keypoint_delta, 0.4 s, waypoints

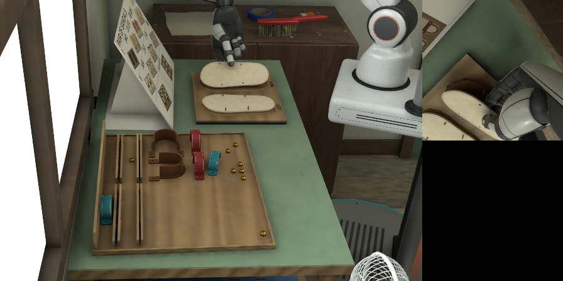R 96 858 1789, 25 37 -89, -1 92 38, 2, tips 21 54 176, 34 77 178, 9 77 178, -15 61 79, -31 59 72. Base. Camera 923, 2 54 84, 100 -4 0

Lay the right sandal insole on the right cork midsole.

R500500500500490496500510504t500496500i500507500m500507500r500498505l501498505 B500500500
